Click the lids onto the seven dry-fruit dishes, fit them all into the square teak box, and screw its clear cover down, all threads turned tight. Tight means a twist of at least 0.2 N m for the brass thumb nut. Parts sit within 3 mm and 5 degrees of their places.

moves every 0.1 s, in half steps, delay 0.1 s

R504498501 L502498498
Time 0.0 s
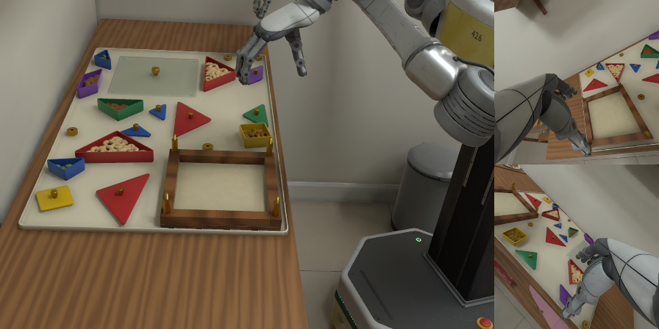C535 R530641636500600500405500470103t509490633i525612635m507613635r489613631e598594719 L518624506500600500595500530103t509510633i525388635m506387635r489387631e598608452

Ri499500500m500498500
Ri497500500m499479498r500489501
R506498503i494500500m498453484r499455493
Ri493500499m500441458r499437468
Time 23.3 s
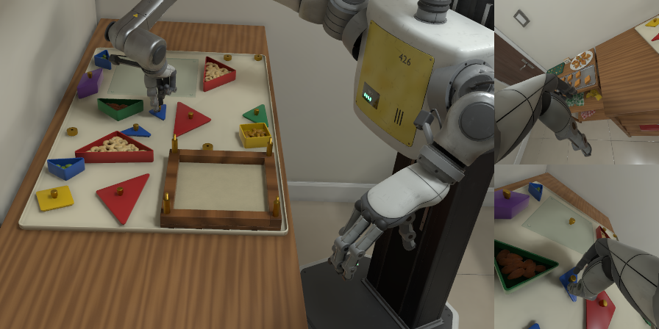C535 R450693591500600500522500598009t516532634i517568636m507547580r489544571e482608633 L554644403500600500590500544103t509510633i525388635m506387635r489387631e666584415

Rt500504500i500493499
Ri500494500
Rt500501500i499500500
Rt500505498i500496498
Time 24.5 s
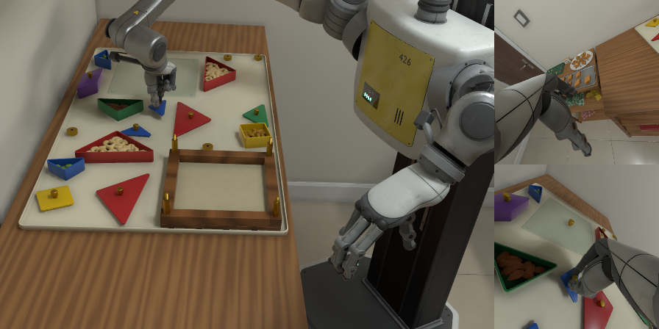C535 R450691591500600500522500598001t516537634i517561635m507547574r489544565e482607633 L554644403500600500590500544103t509510633i525388635m506387635r489387631e666584415

Rt500513496m500500497r500501497
Rt500513496m500500497
Rt500513496m500500497r500501498
R502498502t500513496m500501497
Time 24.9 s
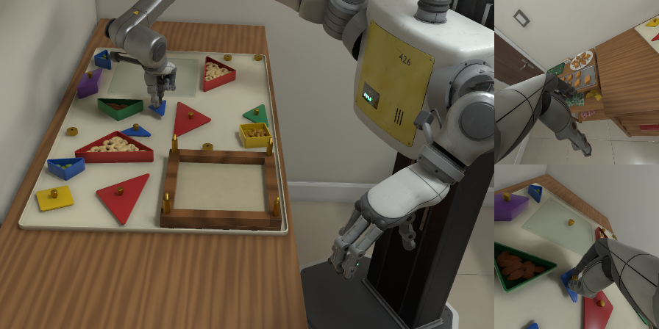C535 R450691591500600500522500598001t516537634i517561635m507548570r489545561e482607633 L554644403500600500590500544103t509510633i525388635m506387635r489387631e666584415

Rt500513496r500502499
R500500502t500513496
Rt500513496
Rt500513496
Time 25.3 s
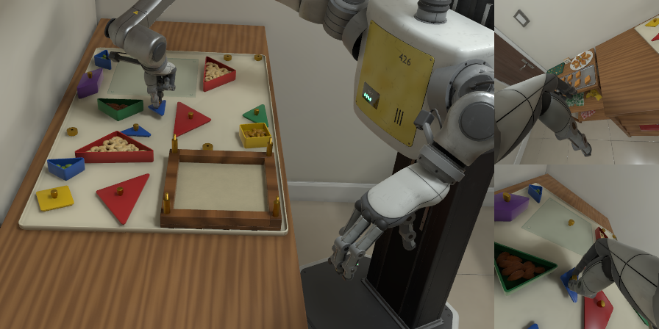C535 R450691591500600500522500598002t516537634i517561635m507549568r489547560e482607633 L554644403500600500590500544103t509510633i525388635m506387635r489387631e666584415

Rt500513496
R502488500t500513496
R502470498t500513496
R496454489500492500500t500513496
R488444476500482500500t500513496e498462477
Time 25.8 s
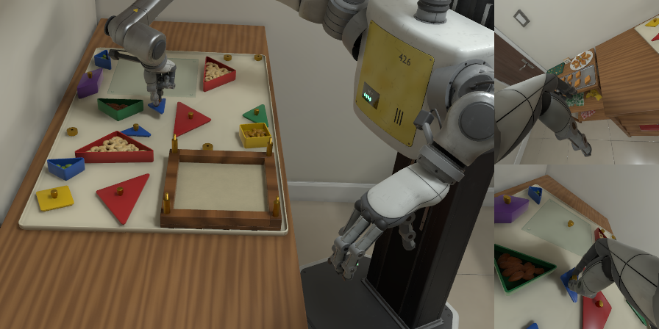C535 R450688591500600500522500598002t516537634i517561635m507549568r489547560e483606634 L554644403500600500590500544103t509510633i525388635m506387635r489387631e666584415

R480448462500474500500t500513496e494456463
R472460451502468500500t500513496
R469472444502464500500t500513496
R467482442500462500500t500513496
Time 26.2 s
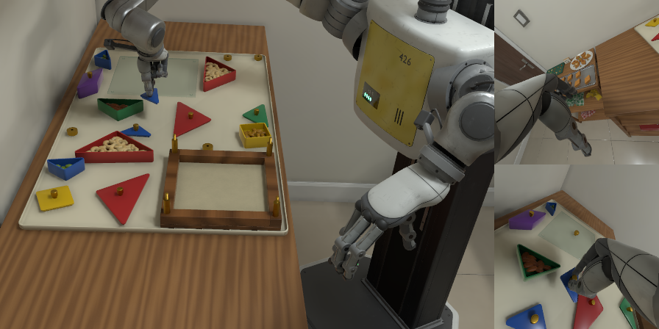C535 R446678583500600500503500600002t516537634i517561635m507549568r489547560e482599627 L554644403500600500590500544103t509510633i525388635m506387635r489387631e666584415

R469490444500460502500t500513496
R469494444500460502500t500513496
R469496444500462502500t500513496
R469498442500462502500t500513496
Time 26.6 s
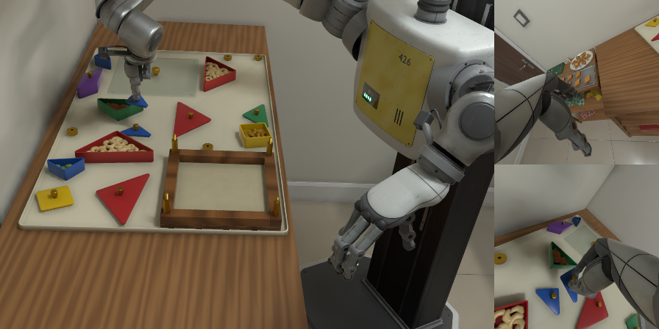C535 R438676570500600501474499596002t516537634i517561635m507549568r489547560e479597618 L554644403500600500590500544103t509510633i525388635m506387635r489387631e666584415

R469500442498460500500t500513496
R467498444498460500500t500513496
R468498446500462502500t500513496
R469498444500462502500t500513496
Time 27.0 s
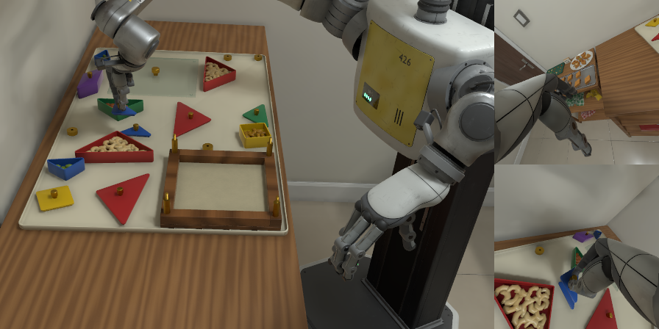C535 R431676557501600501447500585002t516537634i517561635m507549568r489547560e477597610 L554644403500600500590500544103t509510633i525388635m506387635r489387631e666584415

R469498444498462502500t500513496
R467498444498460502500t499513496
R466500446500460502500t499513496
R469500444500462502500t499513496
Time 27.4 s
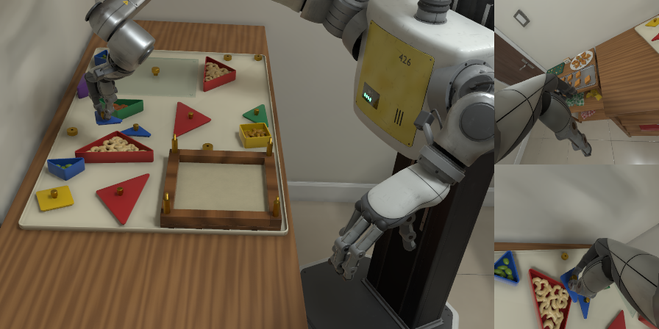C535 R423675545500600501424499566002t516537634i517561635m507549568r489547560e476598603 L554644403500600500590500544103t509510633i525388635m506387635r489387631e666584415

R469500444498462502500t499513496
R469500444498462502500t499513496
R466502446498460502500t499513496
R466504446498460502500t499513496
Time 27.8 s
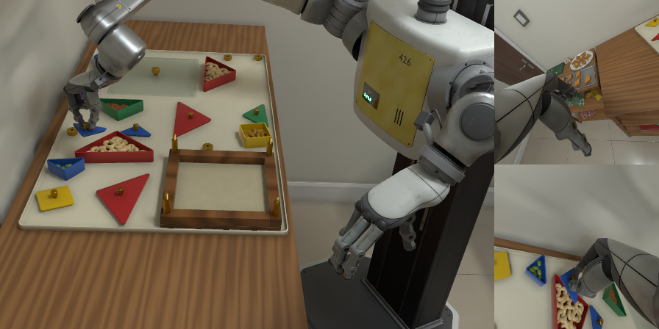C535 R416676532500600502409499541002t516537634i517561635m507549568r489547560e475600597 L554644403500600500590500544103t509510633i525388635m506387635r489387631e666584415

R470508448498464502500t499513496
R473512453498468502500t499513496
R480516464498474500500t499513496
R487522482498484500500t499513496
